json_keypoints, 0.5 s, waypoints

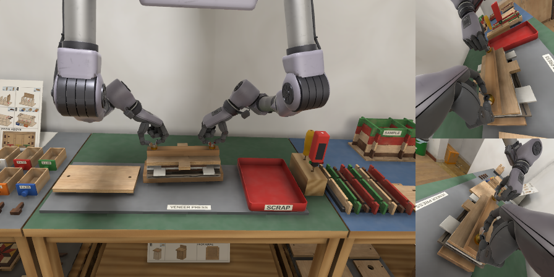R 221 -116 982, 4 1 -100, 9 100 1, 8, tips 17 29 108, 22 62 108, 5 44 72, -11 40 65, -27 38 58. L 237 95 981, -4 -1 -100, -30 95 0, 9, tips 18 -29 109, 22 -64 109, 5 -43 74, -11 -40 66, -27 -38 60. Base. Camera -712 111 1467, 88 -20 -44, -20 -98 5
{"right": {"points": [215.3, -117.0, 1101.4, 219.4, -130.2, 981.4, 222.0, -101.9, 981.7], "thumb": [16.5, 29.4, 108.2], "index": [22.3, 62.0, 108.4], "middle": [5.0, 43.5, 72.4], "ring": [-11.4, 40.3, 64.6], "little": [-27.1, 37.6, 58.1]}, "left": {"points": [241.5, 95.4, 1100.8, 232.8, 108.4, 980.9, 241.6, 80.7, 980.8], "thumb": [18.0, -29.4, 108.6], "index": [22.4, -63.7, 109.5], "middle": [5.0, -43.4, 74.1], "ring": [-11.3, -39.9, 66.2], "little": [-27.1, -37.7, 59.6]}, "base": [0.0, 0.0, 0.000]}

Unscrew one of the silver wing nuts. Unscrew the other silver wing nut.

{"right": {"points": [211.0, -119.3, 1101.3, 223.3, -127.7, 981.6, 219.7, -103.3, 982.1], "thumb": [17.2, 32.4, 107.9], "index": [22.1, 61.1, 108.9], "middle": [5.0, 43.5, 68.5], "ring": [-11.4, 40.0, 60.6], "little": [-27.1, 37.6, 54.6]}, "left": {"points": [243.6, 98.4, 1100.3, 226.6, 107.6, 981.0, 241.8, 82.3, 980.5], "thumb": [18.3, -28.7, 107.5], "index": [22.4, -65.5, 109.4], "middle": [5.0, -43.4, 74.0], "ring": [-11.2, -39.7, 66.1], "little": [-27.0, -37.7, 59.5]}, "base": [0.1, 0.0, 0.000]}
